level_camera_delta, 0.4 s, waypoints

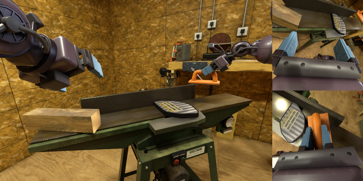R 376 95 693, -66 62 42, 54 0 84, 22. L -144 43 308, 18 48 86, 95 -32 -2, 94. Camera 290, -1 26 97, 100 4 0

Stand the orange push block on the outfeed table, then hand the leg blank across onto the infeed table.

R360500447500473500479 L482533548473458506500
